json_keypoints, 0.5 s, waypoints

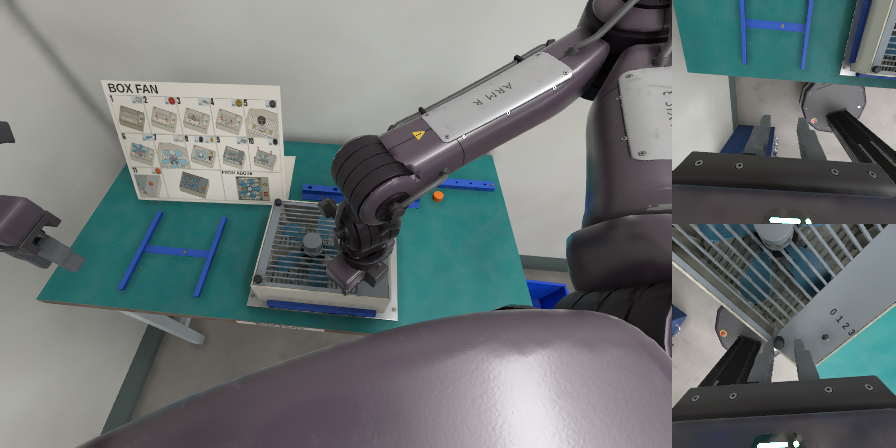R 296 -122 136, 0 0 -100, 41 -91 0, 25. L 398 284 297, 0 0 -100, -42 -91 0, 33. Base. Camera 121 -21 652, 50 -17 -85, -32 -95 0
{"right": {"points": [296.4, -122.3, 255.8, 286.9, -101.6, 135.8, 305.5, -142.5, 135.7]}, "left": {"points": [397.4, 283.9, 416.9, 386.7, 260.1, 296.8, 409.0, 308.5, 297.0]}, "base": [0.0, 0.0, 0.000]}

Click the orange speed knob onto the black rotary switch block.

{"right": {"points": [390.7, -276.3, 269.6, 387.7, -251.0, 149.6, 393.6, -301.6, 149.6]}, "left": {"points": [396.8, 282.6, 417.4, 386.2, 259.0, 297.2, 408.5, 307.4, 297.5]}, "base": [-0.1, 0.2, 0.000]}
